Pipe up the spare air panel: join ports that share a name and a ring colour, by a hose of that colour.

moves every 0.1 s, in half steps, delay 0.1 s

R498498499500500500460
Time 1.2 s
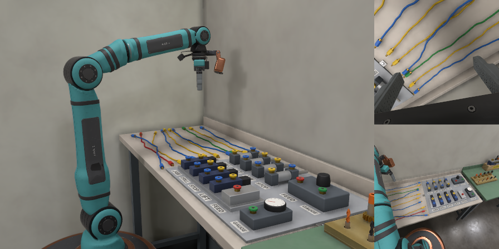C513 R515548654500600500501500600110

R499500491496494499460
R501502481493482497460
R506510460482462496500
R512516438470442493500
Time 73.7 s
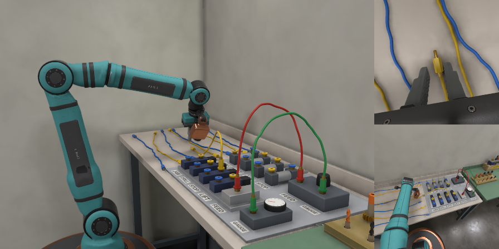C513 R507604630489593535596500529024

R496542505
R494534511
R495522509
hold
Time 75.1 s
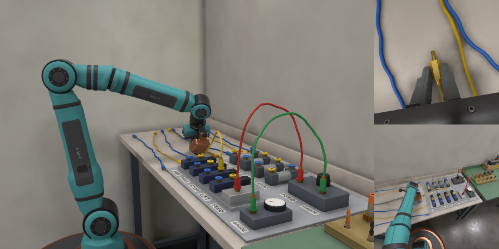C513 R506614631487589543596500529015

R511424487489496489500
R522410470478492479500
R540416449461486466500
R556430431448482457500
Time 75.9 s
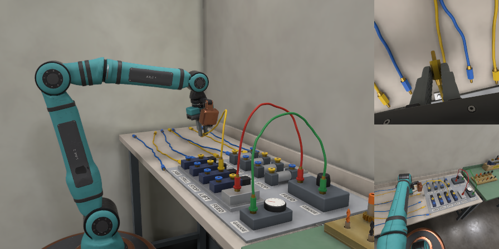C513 R519593616515599504588485546015

R571452413424478452500
R571452413422478456500
R571452411421480460500
R570456411424482463500
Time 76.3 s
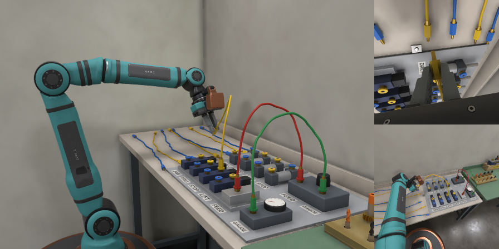C513 R530586601540585467577488562015

R566466407436488470500
R560478401451492476500
R554490396468496484500
R549498392479496488500
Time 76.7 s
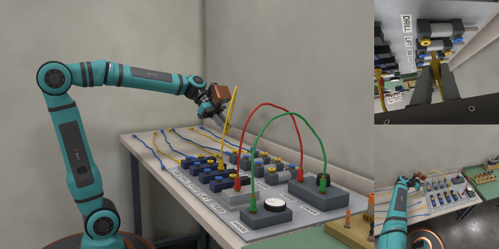C513 R541581586555563445572498570015

R545504391486498491500
R545506391490500492500
R543508390492500493500
R543508390493500495500
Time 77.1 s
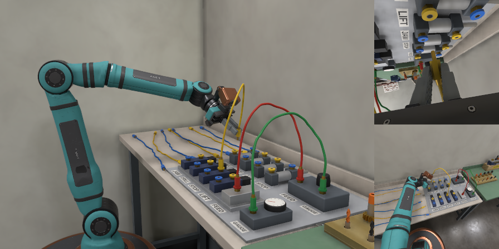C513 R549581569559555441571500570015

R543508390493500495500
R543508390493500495500
R543508390494500493500
R544508388494500493500
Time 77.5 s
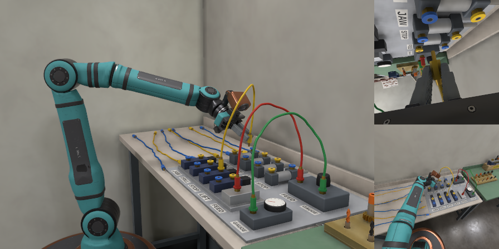C513 R557582551560552439571501571015

R544510388494500493500
R543510390494500493500
R541512396494500493500
R537516405
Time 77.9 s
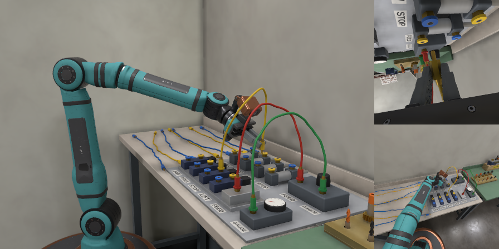C513 R564584533562547438571500571015

R526524431497500497500
R516532457
R505526481
hold
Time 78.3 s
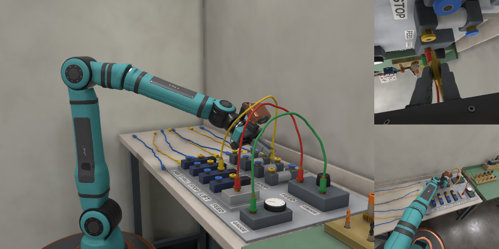C513 R569588522563545437571500571015

R499504497498500499500
hold
hold
hold
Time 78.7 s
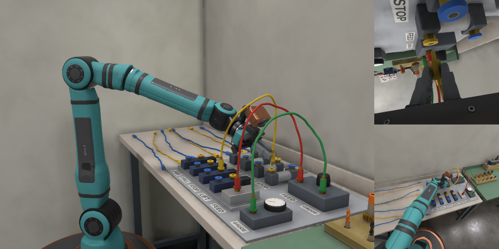C513 R569589521563545437571500571015

hold
hold
hold
R495496502
hold
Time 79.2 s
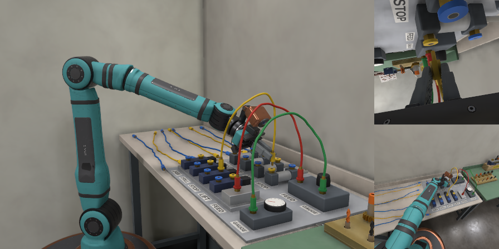C513 R569589521563545437571501571015

hold
hold
hold
R500504500
R500512500
